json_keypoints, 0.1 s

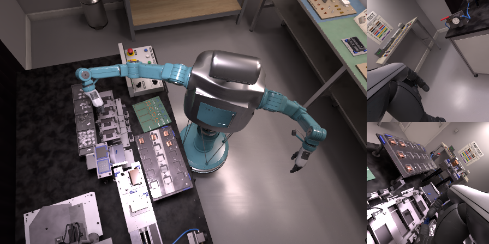R 286 -635 403, 15 -5 -99, 63 78 6, 9, tips 18 30 107, 18 63 108, 6 45 63. L 265 465 412, 0 0 -100, -100 -1 0, 39, tips 15 -10 124, 15 -84 125, 6 -44 74. Base. Camera 813 -53 1634, -44 -8 -89, -29 95 6
{"right": {"points": [268.6, -628.8, 521.9, 277.3, -645.9, 402.6, 295.4, -623.6, 404.2], "thumb": [17.6, 30.3, 106.7], "index": [17.9, 62.9, 108.0], "middle": [6.4, 45.3, 63.2]}, "left": {"points": [264.8, 465.2, 532.1, 235.7, 464.7, 412.0, 294.7, 465.2, 412.2], "thumb": [15.1, -9.8, 124.1], "index": [14.8, -84.0, 125.3], "middle": [6.1, -43.8, 74.1]}, "base": [0.0, 0.0, 0.000]}

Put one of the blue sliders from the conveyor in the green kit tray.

{"right": {"points": [215.6, -609.5, 520.4, 226.8, -622.2, 401.2, 238.5, -606.0, 402.2], "thumb": [18.3, 36.7, 103.6], "index": [19.0, 56.9, 105.1], "middle": [6.4, 45.3, 63.1]}, "left": {"points": [264.8, 465.2, 532.2, 235.5, 464.8, 412.1, 294.7, 465.3, 412.2], "thumb": [14.4, -9.3, 124.1], "index": [14.9, -83.4, 125.3], "middle": [6.1, -43.8, 74.2]}, "base": [-0.1, 0.0, 0.000]}
